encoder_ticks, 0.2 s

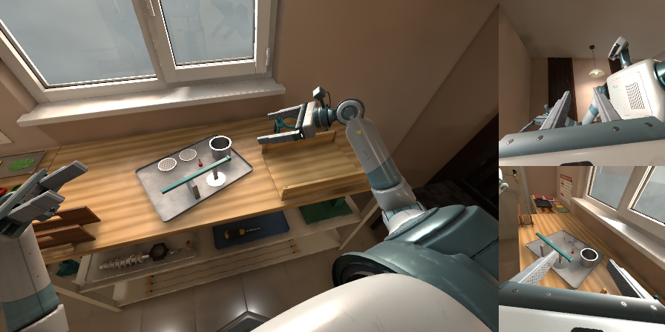R joints 8 44 18 117 -98 72 -30, 596 -375 252, 68 59 -44, 68 -73 5, 122. L joints 27 11 1 100 -38 93 -43, 463 124 404, -45 -75 49, -85 52 1, 54. Torso joints 751. Base. Camera 124 -41 676, 59 -33 -73, -49 -87 0
2139,2545,2253,3380,938,2863,1710,122,2350,2169,2058,3190,1616,3106,1555,54,751,0,0,2048

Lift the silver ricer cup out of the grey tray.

2256,2523,2118,3286,886,2870,1696,122,2336,2134,2045,3161,1701,3121,1587,31,751,0,0,2048
